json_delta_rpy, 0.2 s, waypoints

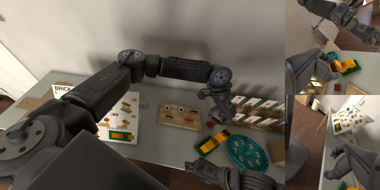R 264 -122 846, -1 0 -100, 7 100 0, 47, tips 13 9 104, 20 68 105, 5 69 105, -9 34 55, -18 32 50. L 463 -112 972, -1 1 -100, 30 95 1, 16, tips 14 -19 104, 12 -57 105, 5 -38 53, -9 -36 47, -18 -35 43. Base. Head 31 50. Camera 120 38 1400, 55 33 -77, 52 -86 0

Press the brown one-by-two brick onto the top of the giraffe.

{"right": {"position": {"x": 0.0, "y": 0.0, "z": -0.1}, "thumb": {"thumb_x": 0.4, "thumb_y": -0.8, "thumb_z": 0.2}, "index": {"index_x": 0.0, "index_y": -0.3, "index_z": 0.1}, "middle": {"middle_x": 0.0, "middle_y": 0.1, "middle_z": 0.0}, "ring": {"ring_x": 0.0, "ring_y": 0.0, "ring_z": 0.2}, "little": {"little_x": 0.2, "little_y": 0.0, "little_z": 0.0}}, "left": {"position": {"x": -6.8, "y": -59.8, "z": -20.8}, "rotation": {"roll": -0.4, "pitch": -0.2, "yaw": -8.5}, "grip": 0.00, "thumb": {"thumb_x": 2.1, "thumb_y": -24.0, "thumb_z": -8.1}, "index": {"index_x": 4.1, "index_y": 23.7, "index_z": -8.5}, "middle": {"middle_x": 0.0, "middle_y": 0.5, "middle_z": 0.7}, "ring": {"ring_x": -0.3, "ring_y": 0.6, "ring_z": 0.6}, "little": {"little_x": 0.3, "little_y": 0.0, "little_z": 0.0}}, "base": {"forward": -0.1, "left": 0.0, "turn_left": 0.0}}
